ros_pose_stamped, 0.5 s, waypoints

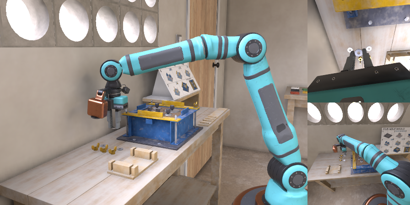R 771 296 80, 0 -1 -100, -100 5 0, 23. Camera 304 1252 385, 29 -94 -20, -96 -30 -1
pose: {position: {x: 0.7715, y: 0.2962, z: 0.0801}, orientation: {x: 0.691, y: -0.723, z: 0.001, w: 0.004}}
gripper: {position: 0.0226}

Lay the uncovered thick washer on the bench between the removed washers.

pose: {position: {x: 0.7749, y: 0.3206, z: 0.0074}, orientation: {x: 0.639, y: -0.769, z: -0.001, w: 0.001}}
gripper: {position: 0.0000}
